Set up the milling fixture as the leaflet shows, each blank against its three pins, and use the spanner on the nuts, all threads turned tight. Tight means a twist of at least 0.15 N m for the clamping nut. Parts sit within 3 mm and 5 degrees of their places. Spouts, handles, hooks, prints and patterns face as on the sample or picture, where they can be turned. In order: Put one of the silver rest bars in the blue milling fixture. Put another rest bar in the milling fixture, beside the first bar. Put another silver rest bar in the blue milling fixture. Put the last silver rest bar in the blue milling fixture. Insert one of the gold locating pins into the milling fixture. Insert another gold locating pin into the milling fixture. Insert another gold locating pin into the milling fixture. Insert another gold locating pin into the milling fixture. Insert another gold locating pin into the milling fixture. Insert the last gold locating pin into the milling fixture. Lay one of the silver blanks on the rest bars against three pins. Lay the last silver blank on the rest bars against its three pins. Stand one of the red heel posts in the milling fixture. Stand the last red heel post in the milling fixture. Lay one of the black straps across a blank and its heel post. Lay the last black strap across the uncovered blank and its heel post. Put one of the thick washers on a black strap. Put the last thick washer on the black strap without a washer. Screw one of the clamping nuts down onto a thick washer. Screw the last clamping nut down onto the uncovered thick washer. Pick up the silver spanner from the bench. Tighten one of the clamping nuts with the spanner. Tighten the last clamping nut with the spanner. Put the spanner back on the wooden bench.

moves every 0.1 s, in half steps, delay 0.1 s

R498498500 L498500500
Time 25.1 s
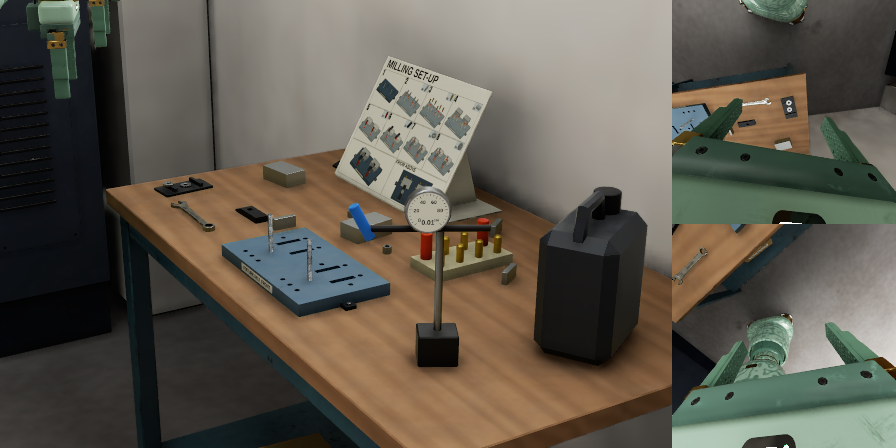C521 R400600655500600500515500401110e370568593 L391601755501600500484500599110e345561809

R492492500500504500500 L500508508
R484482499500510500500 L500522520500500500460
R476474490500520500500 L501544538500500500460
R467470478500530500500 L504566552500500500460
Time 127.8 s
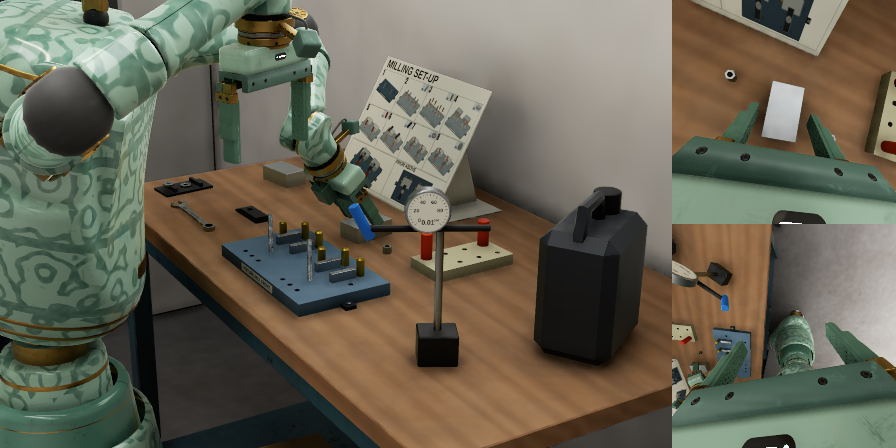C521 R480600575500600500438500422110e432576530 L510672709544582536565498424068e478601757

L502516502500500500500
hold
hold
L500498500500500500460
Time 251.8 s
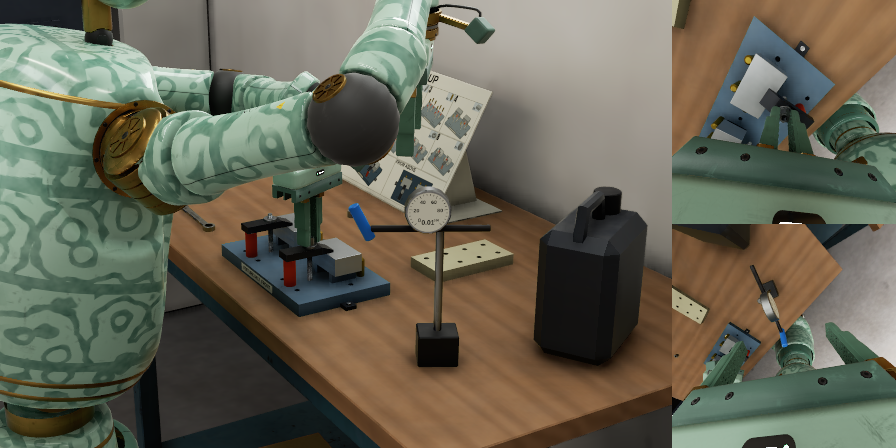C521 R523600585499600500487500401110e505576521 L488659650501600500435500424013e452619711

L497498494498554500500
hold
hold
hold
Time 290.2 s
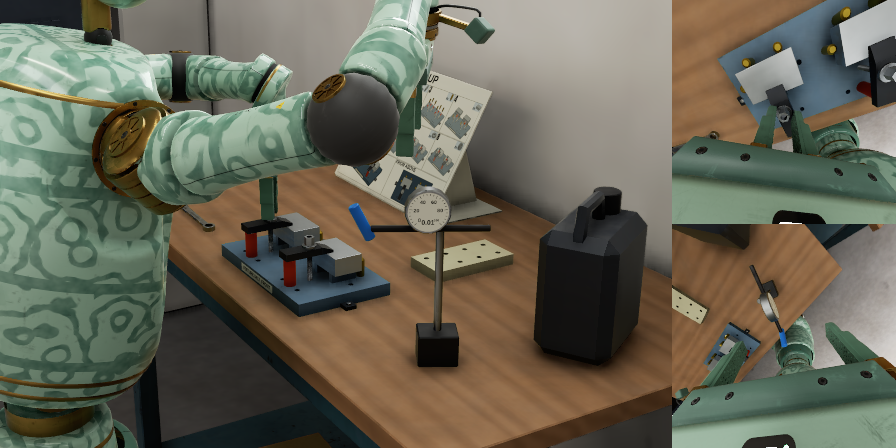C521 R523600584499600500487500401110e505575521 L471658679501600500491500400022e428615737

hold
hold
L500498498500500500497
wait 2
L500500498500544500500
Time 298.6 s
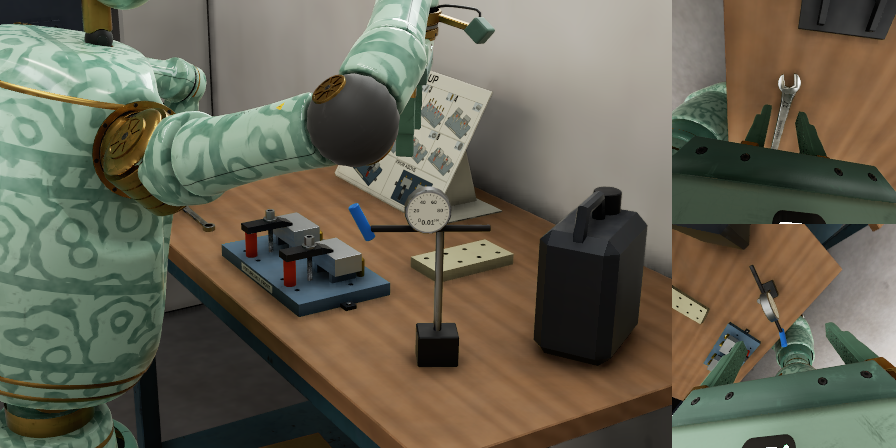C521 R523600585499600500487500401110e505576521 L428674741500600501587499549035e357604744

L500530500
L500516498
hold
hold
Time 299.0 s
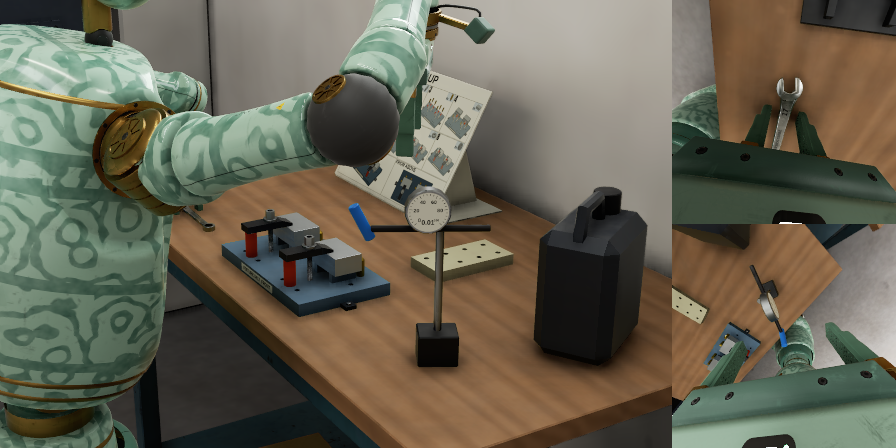C521 R523600584499600500487500401110e505576521 L428679741500600501587499549035e358606745

L500500500500500500465
hold
hold
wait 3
L504482497
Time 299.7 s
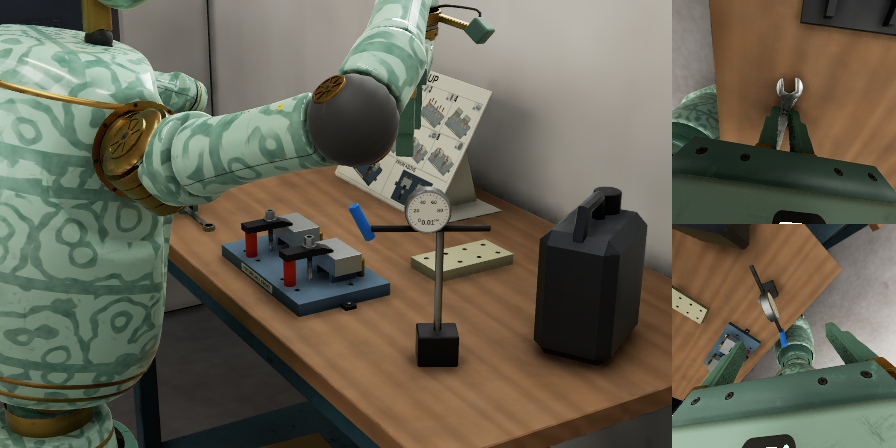C521 R523600584499600500487500401110e505576521 L428679741500600501587499549015e358606745

L515464491500498500500
L542452476500492500500
L568448461500484500500e565506520
L583448454500478500500e588506522
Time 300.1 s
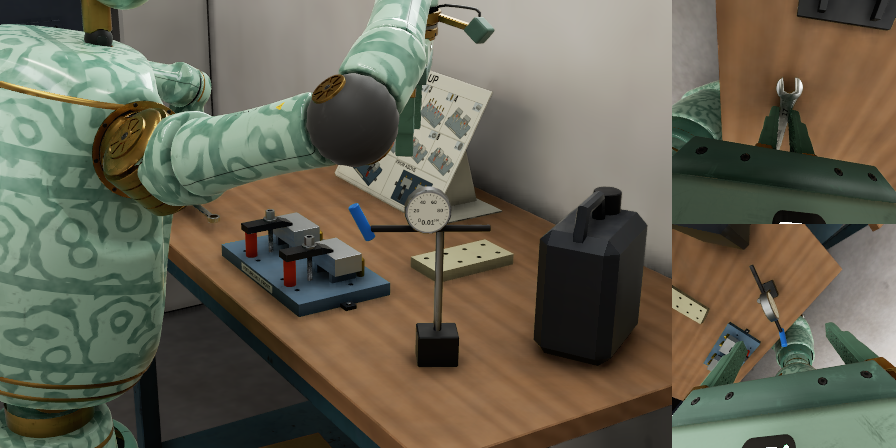C521 R523600584499600500487500401110e505576521 L432673739500600501586499551015e361606746

L586452451500476500500e597498520
L588456449500474500500
L588458449500474500500
L587462445500472500500
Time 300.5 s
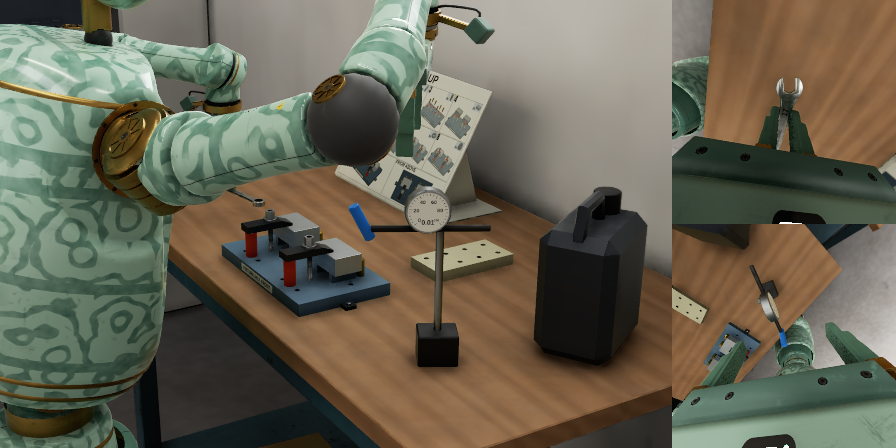C521 R523600585499600500487500401110e505576521 L450663729500600501576499565015e381606750

L587466443500472498500
L586470439500474498500
L583474433500474498500
L580480426502474498500
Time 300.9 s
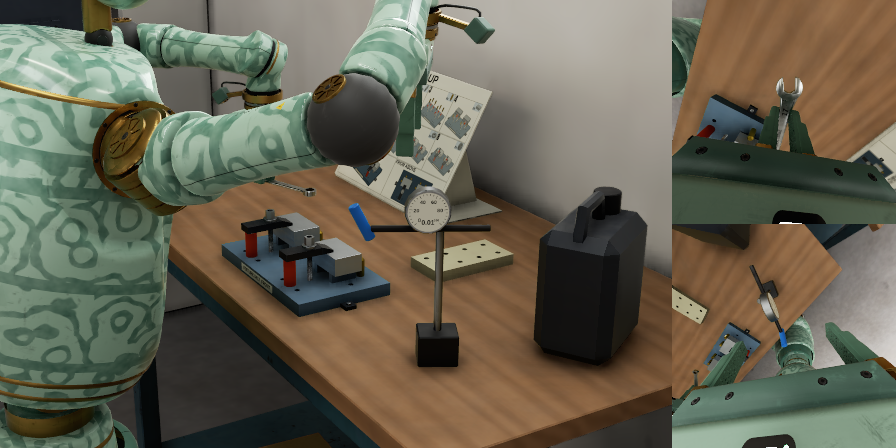C521 R523600585499600500487500401110e505576521 L468656717499600501562500579015e404602748

L574484419500472498500
L567490414500474498500
L563494413500474498500
L558500408500474498500
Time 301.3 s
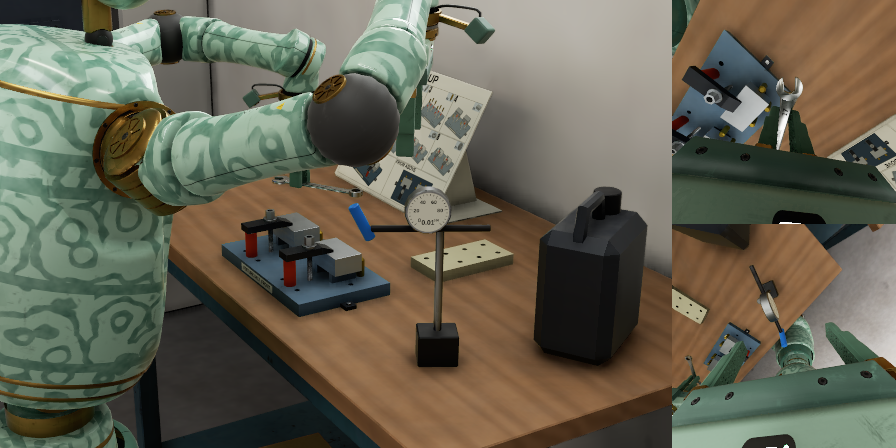C521 R523600584499600500487500401110e505576521 L484653700499600501545499589015e425598740

L555504404500472498500
L550506401500472498500
L544508400500474498500
L540512399500474498500
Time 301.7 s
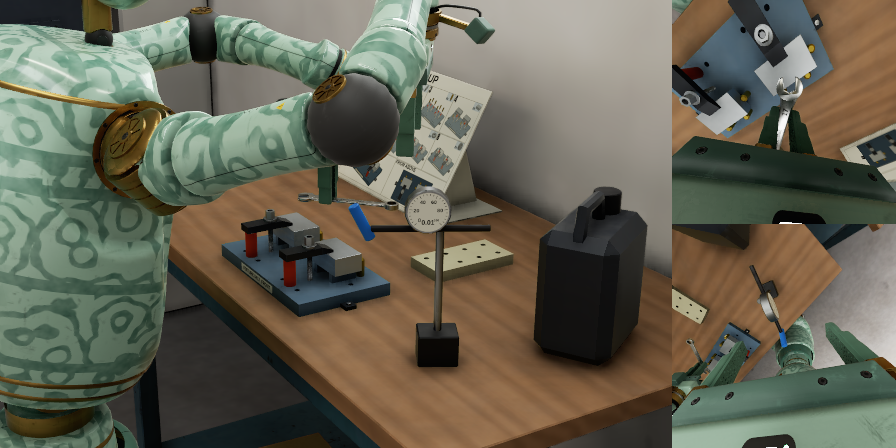C521 R523600584499600500487500401110e505576521 L496653680499600501527499596015e442595727

L536514402500476498500
L526512414500478498500
L517512430497482496500
L509512449497488496500
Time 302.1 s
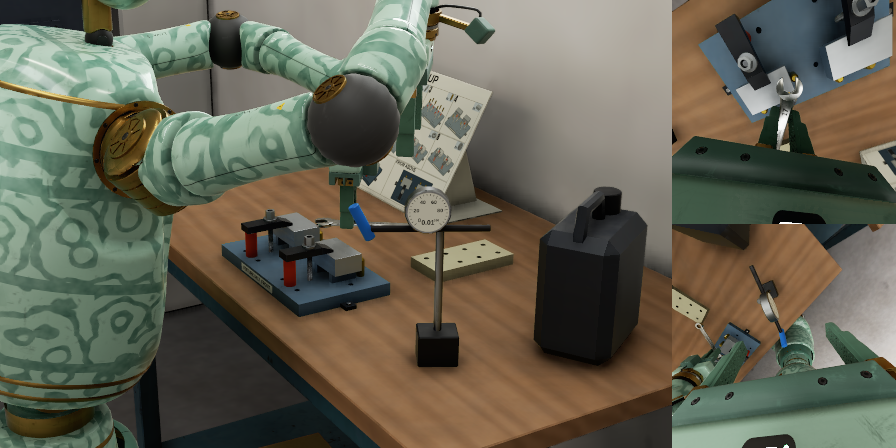C521 R523600584499600500487500401110e505576521 L504656660499600502509498600015e454594711

L502510465498494498500
L501506482
hold
hold
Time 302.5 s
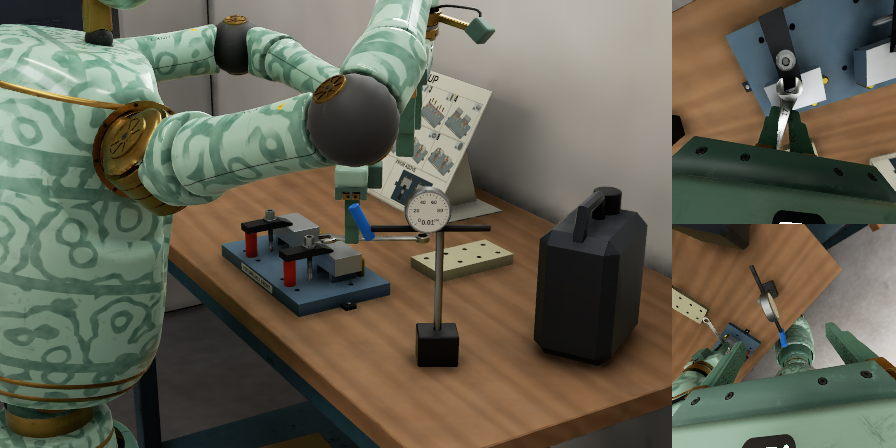C521 R523600584499600500487500401110e505576521 L505658652500600501503499600015e457595705

hold
L493496495
L486496492498500500500
L487496494
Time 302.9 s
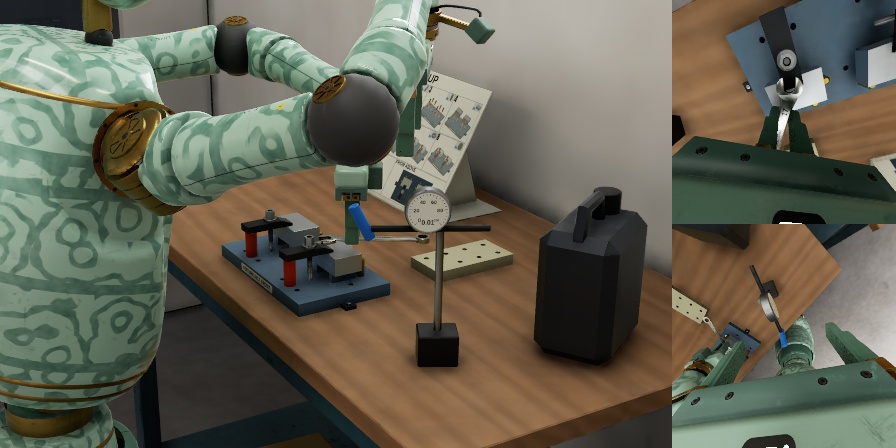C521 R523600584499600500487500401110e505576521 L505658651500600500503500600015e457595705

L491498498
L494498499
L494498499
L495498495500504500500
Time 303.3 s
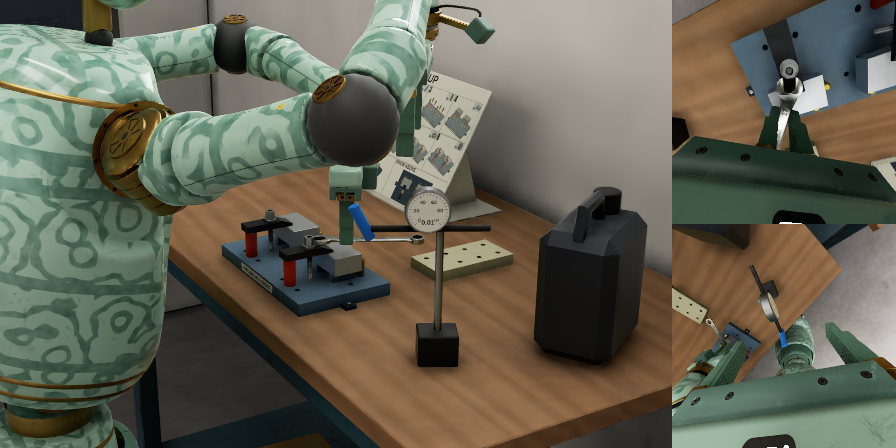C521 R523600584499600500487500401110e505576521 L503658650500600499503501600015e457594706

L496498491500510500500
L498498488500522500500
L499498484500530500500
L497500482500534500500
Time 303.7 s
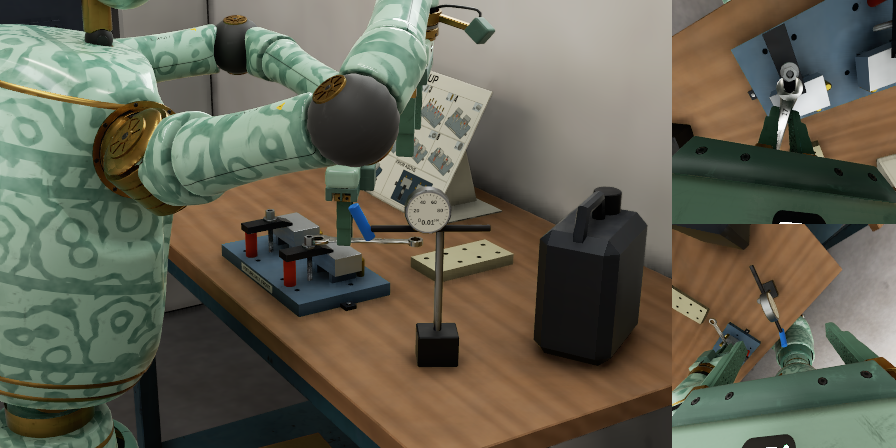C521 R523600584499600500487500401110e505576521 L502658649499600500512500599015e457595705

L495500485500532500500
L492498489500520498500
L491498496
L492498500498500500500
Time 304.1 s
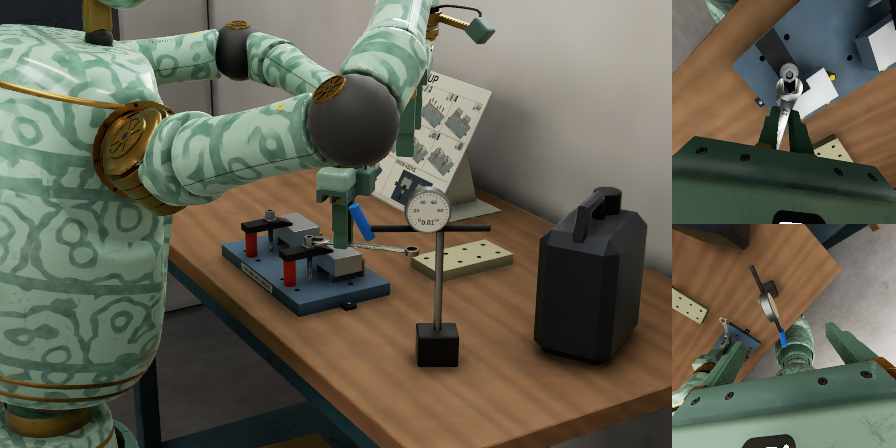C521 R523600584499600500487500401110e505576521 L501658646500600500532500595015e458596704

hold
hold
hold
L494498499e498506502
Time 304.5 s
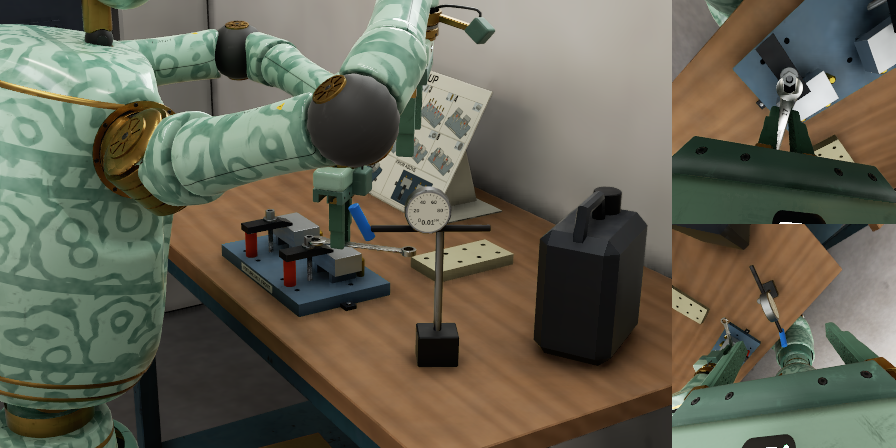C521 R523600584499600500487500401110e505576521 L500658646499600500533501595015e458596705

L488498500
L487498498500504500500
L489500496500512500500
L492498491500524500500
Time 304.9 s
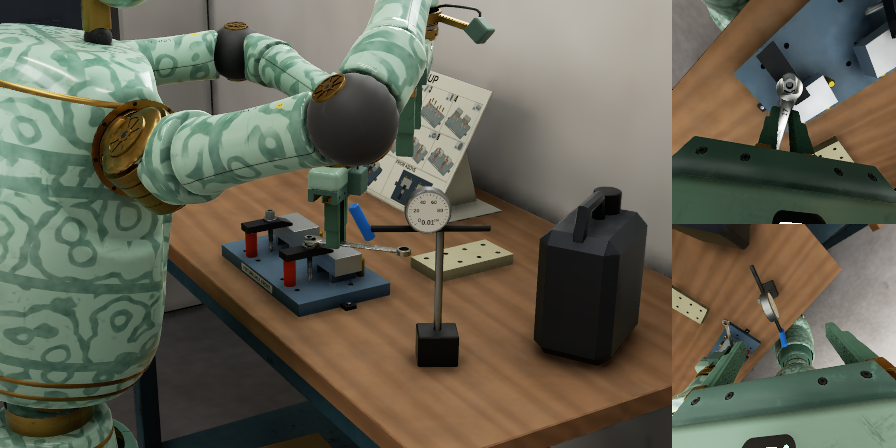C521 R523600584499600500487500401110e505575521 L498658646500600500535500594015e457597705

L494498489500534500500
L493498487500540500500
L492498487500540500500
L492498487500540500500
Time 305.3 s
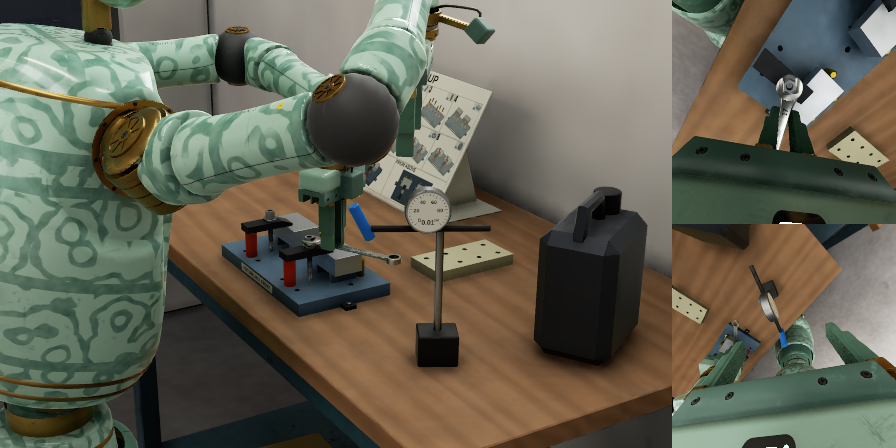C521 R523600584499600500487500401110e505575521 L497658644500600500557500582015e458599704

L490500488500538500500
L490500488498538500500
L490498490498540500500
L488498490498540500500
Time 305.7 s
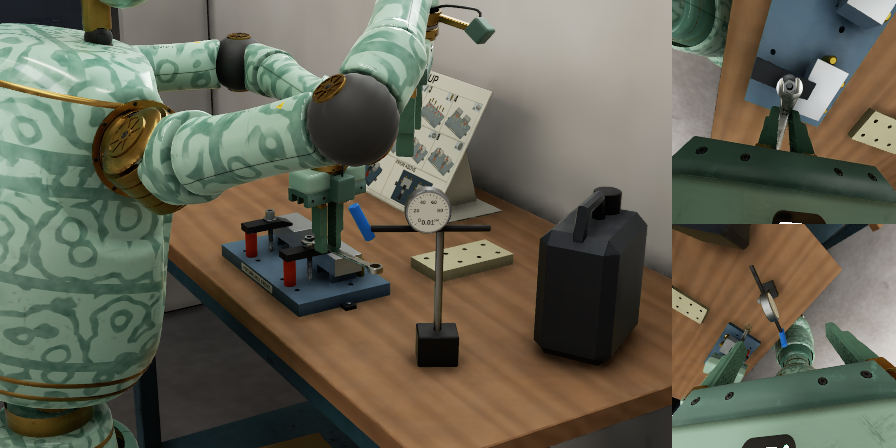C521 R523600584499600500487500401110e505575521 L495658642500600500578500562015e458601704

L486498492500538500500
L486498492500538500500e500518500
L486498492500538500500
L486500492500540500500
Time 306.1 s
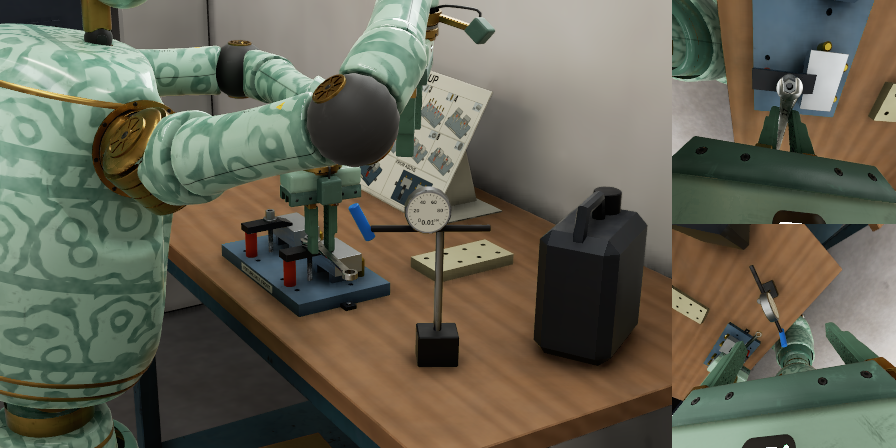C521 R523600584499600500487500401110e505576521 L493658640500600501593500537015e458604703

L485498495498540500500
L485498497498540500500
L485500497500538500500
L486500499500538500500
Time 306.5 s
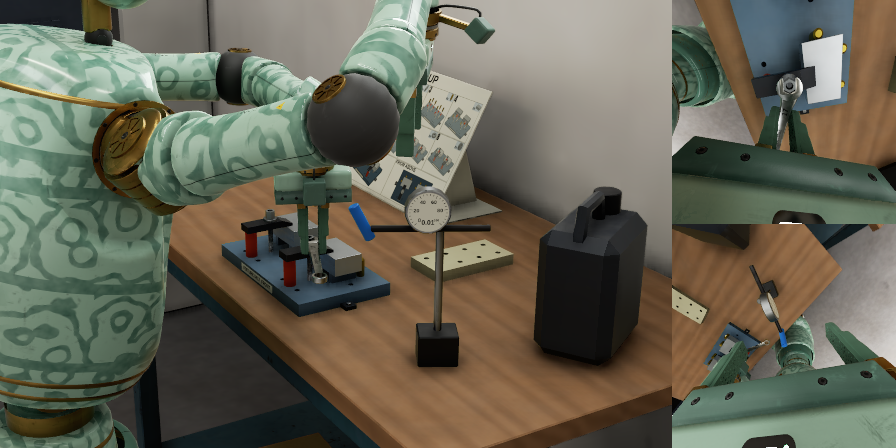C521 R523600584499600500487500401110e505576521 L490658639500600500600500508015e458607704

L486498499500540500500
L484498501500538502500
L484498501500538500500e496518503
L484498501500540500500e495522505
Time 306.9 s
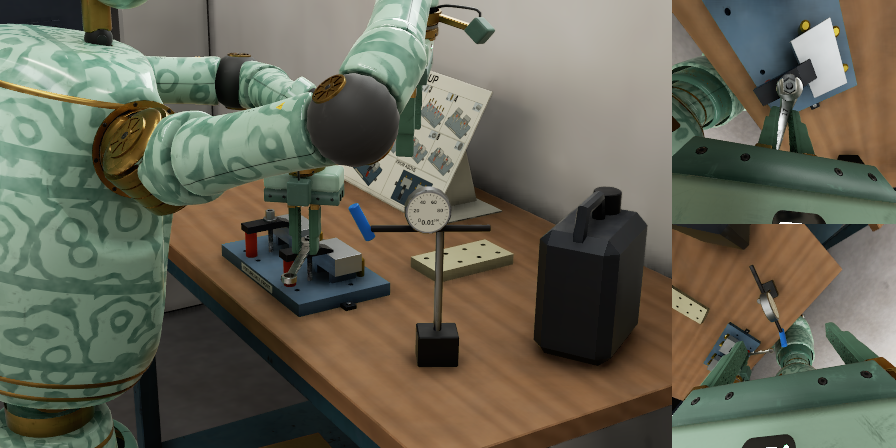C521 R523600584499600500487500401110e505576521 L487658639501600500598500480015e457609705

L484498503500540500500
L487500505500538502500
L487500505500538502500
L487500507500540500500
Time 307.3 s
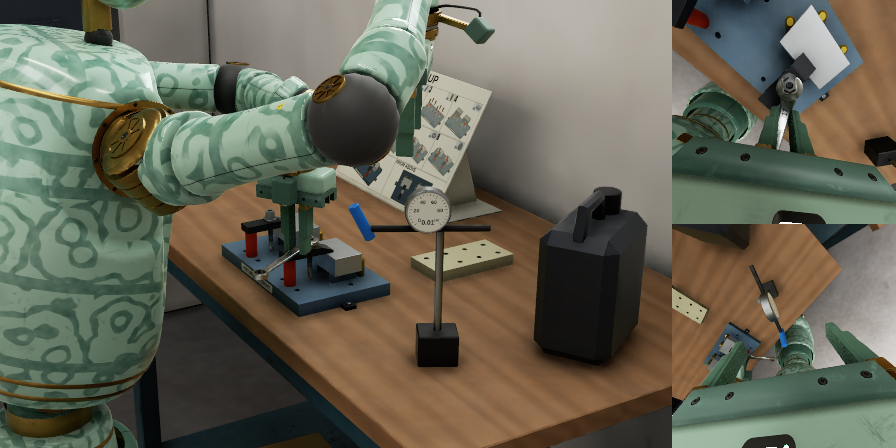C521 R523600584499600500487500401110e505576521 L484658640501600500588500453015e456613706

L487498507500540500500
L487498508500540500500
L489498508500538500500
L493498505500524500500
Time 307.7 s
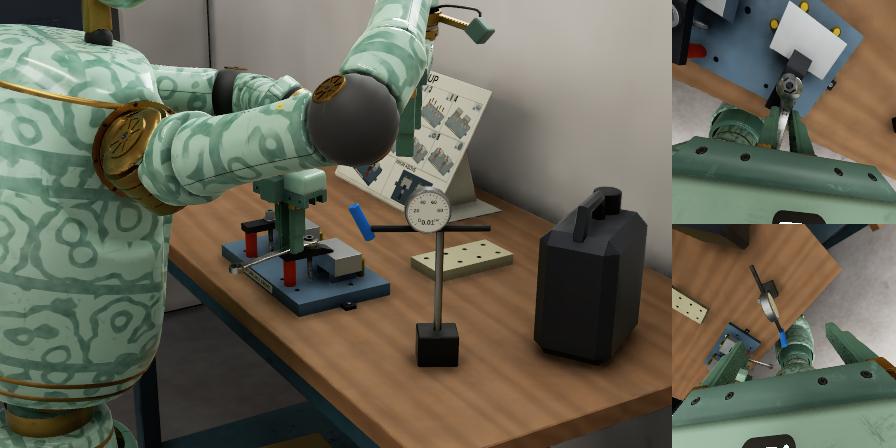C521 R523600584499600500487500401110e505576521 L482658641501600500571499429015e455616707

Le498512500
hold
hold
L496498503500514500500
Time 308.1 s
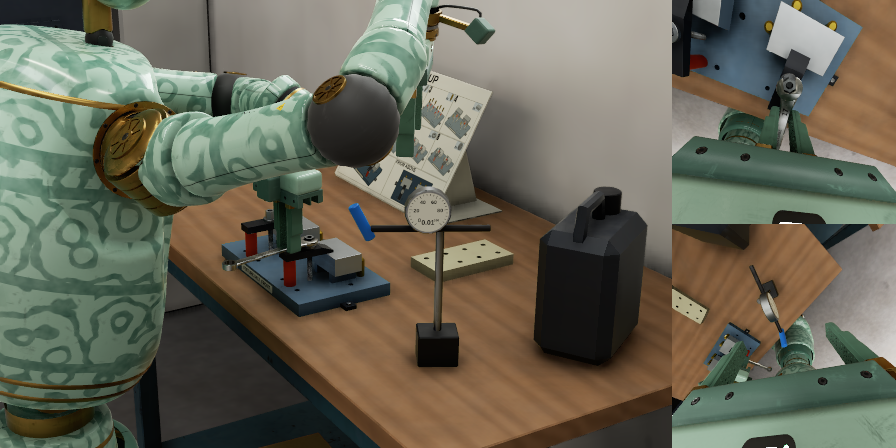C521 R523600584499600500487500401110e505576521 L481658642501600500566499425015e454618708

L493500505500528500500
L491500508500536500500
L492498510500536500500
L494498509498536500500
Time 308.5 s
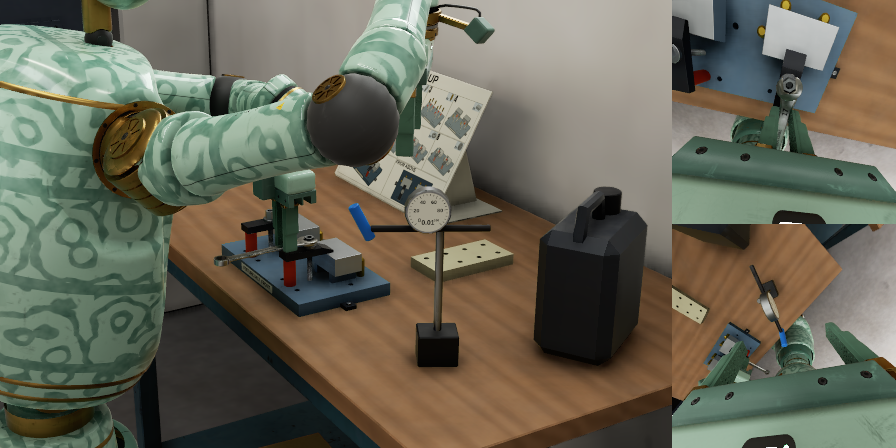C521 R523600585499600500487500401110e505576521 L480658644501600500551500414015e453619709

L494498509500536500500
L494500509500536500500
L496498511500536500500
L496498511500536500500e491520504
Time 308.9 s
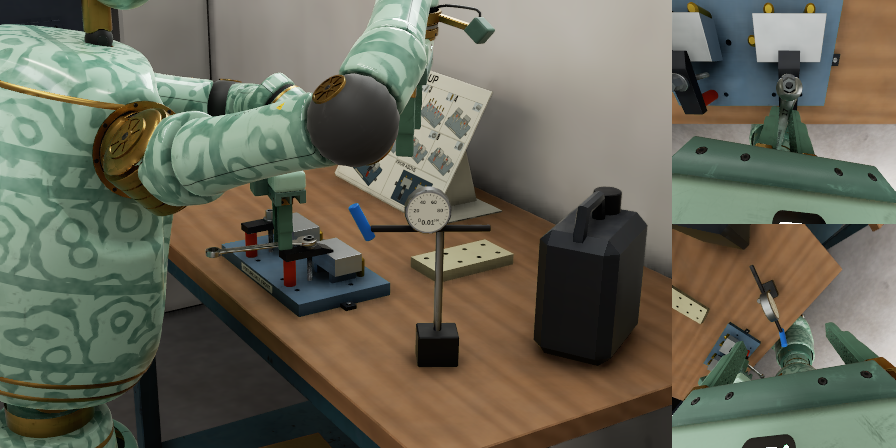C521 R523600584499600500487500401110e505576521 L479658646501600500528499404015e452622710

L496498511500536500500
L498500511500538500500
L498500511500536500500
L499500506500524500500
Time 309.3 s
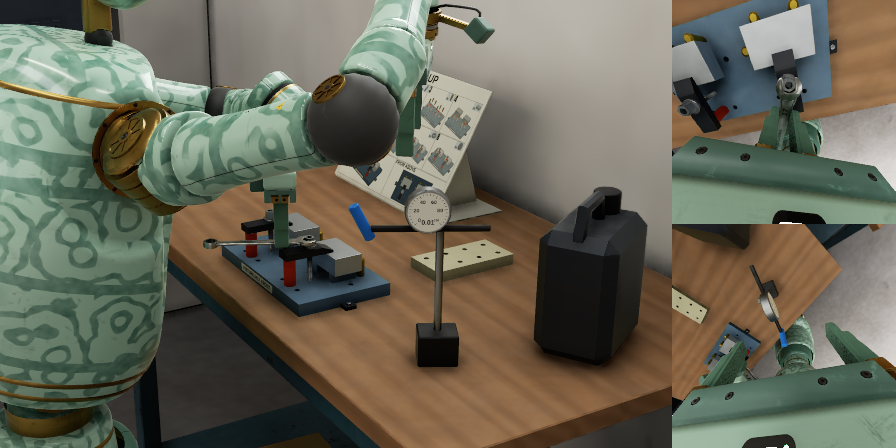C521 R523600584499600500487500401110e505576521 L478658648501600500504500400015e450625711

Le499498504
hold
hold
L501500504500516500500
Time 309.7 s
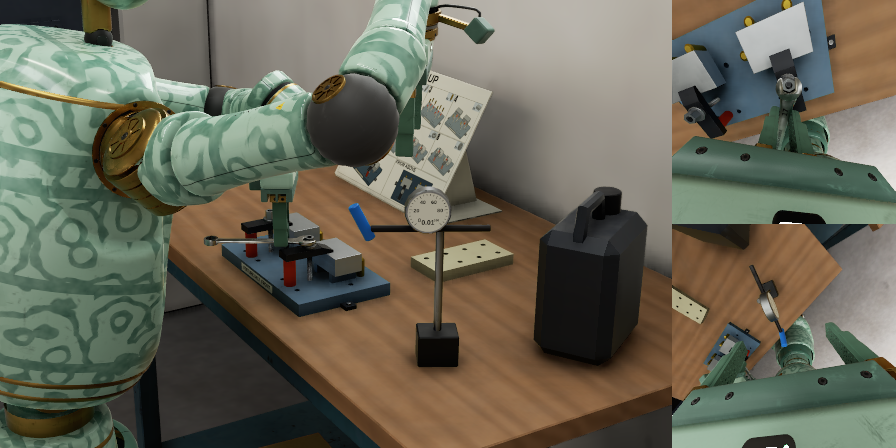C521 R523600584499600500487500401110e505576521 L478658649501600500498500400015e449625712

L500500508500530500500e493502507
L500500512500536500500e494498509
L502498512500536500500e493502507
L502498512500536500500e493508505
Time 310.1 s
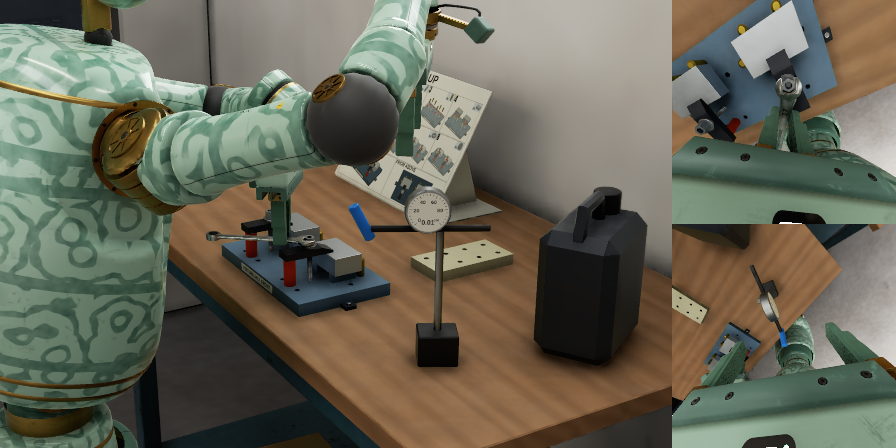C521 R523600584499600500487500401110e505576521 L478658651501600499481500402015e448625713

L502500510500534500500e495504505
L503500506500522500500e497500505
L502500502500512500500
hold
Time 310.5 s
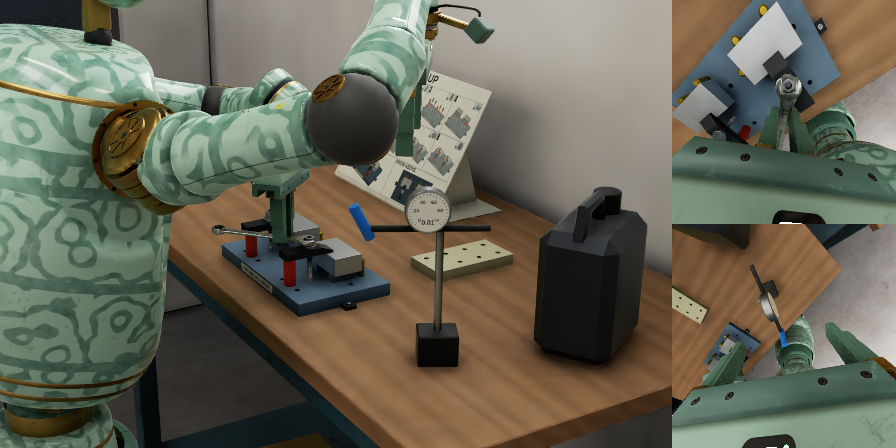C521 R523600584499600500487500401110e505576521 L478658652501600499465500406015e447625715

hold
L500498498500496500500
L497498494500488500500
L487500494
L477498498500496500500
